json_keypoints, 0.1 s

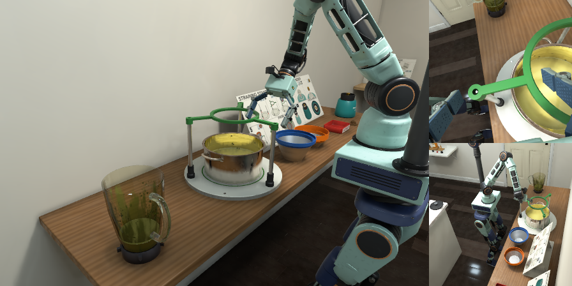R 389 74 242, 0 64 -77, 100 0 1, 138. Base. Camera -152 932 564, 63 -68 -37, -74 -67 0
{"arm": {"points": [388.3, -2.6, 334.2, 310.0, 73.9, 241.3, 467.6, 73.9, 242.1]}, "base": [0.0, 0.0, 0.000]}

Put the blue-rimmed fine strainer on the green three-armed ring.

{"arm": {"points": [388.2, -2.6, 338.7, 309.8, 73.9, 245.7, 467.8, 73.9, 246.7]}, "base": [0.0, -0.1, 0.000]}
